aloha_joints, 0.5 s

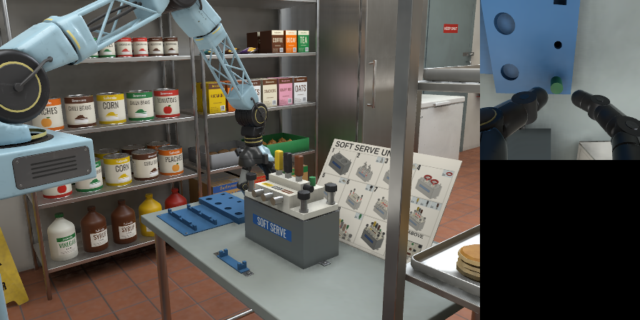R joints -6 59 -4 88 5 30 11, 814 32 74, 6 -2 -100, 98 -20 6, 28, tips 0 -27 176, 30 123 159, 0 24 178, -30 122 159. Torso joints 615. Base. Camera -203 -892 527, 69 68 -23, 70 -72 -3
[-0.100, 1.029, -0.073, 1.533, 0.081, 0.525, 0.192, 0.19, 0.000, -0.027, 0.176, 0.030, 0.123, 0.159, 0.000, 0.024, 0.178, -0.030, 0.122, 0.159, 0.615, 0.000, 0.000, 0.000]

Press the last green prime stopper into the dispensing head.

[-0.095, 1.068, -0.063, 1.523, 0.086, 0.491, 0.189, 0.09, 0.000, -0.020, 0.176, 0.030, 0.125, 0.156, 0.000, 0.018, 0.178, -0.030, 0.124, 0.157, 0.615, 0.000, 0.000, 0.000]
